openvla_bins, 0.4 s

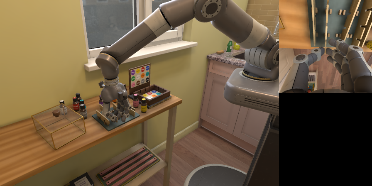R -108 110 857, 5 87 50, 76 -35 55, 0, tips 0 -13 176, 30 17 178, 0 9 176, -30 17 178. Base. Camera 543, -1 -89 -45

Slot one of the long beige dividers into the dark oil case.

131 127 130 128 127 129 0 128 128 128 128 128 128 128 128 128 128 128 128 128 128 128
